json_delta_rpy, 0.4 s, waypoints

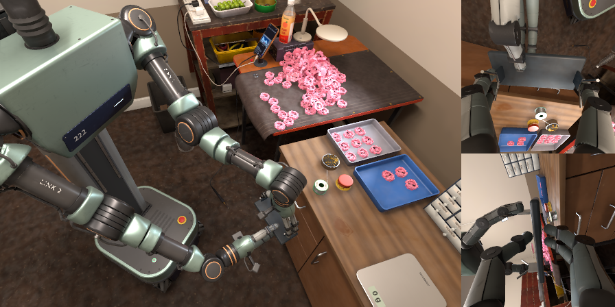R 624 80 765, 50 87 -6, -18 4 -98, 17, tips 0 -17 144, 12 17 146, -12 17 146. L 619 119 800, -4 15 -99, -86 50 11, 126, tips 0 76 145, 12 -73 146, -12 -73 146. Camera 671 -288 1605, -30 54 -79, 88 47 -1

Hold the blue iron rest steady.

{"right": {"position": {"x": 2.4, "y": 2.7, "z": -0.3}, "rotation": {"roll": -0.1, "pitch": 0.0, "yaw": 0.0}, "grip": 0.17, "thumb": {"thumb_x": 0.0, "thumb_y": -2.6, "thumb_z": 1.6}, "index": {"index_x": 0.0, "index_y": 2.2, "index_z": 1.0}, "middle": {"middle_x": 0.0, "middle_y": 2.2, "middle_z": 1.0}}, "left": {"position": {"x": -0.2, "y": -0.3, "z": 1.2}, "grip": 0.92, "thumb": {"thumb_x": 0.0, "thumb_y": -29.9, "thumb_z": 7.2}, "index": {"index_x": 0.0, "index_y": 21.0, "index_z": 5.0}, "middle": {"middle_x": 0.0, "middle_y": 26.0, "middle_z": 6.0}}}
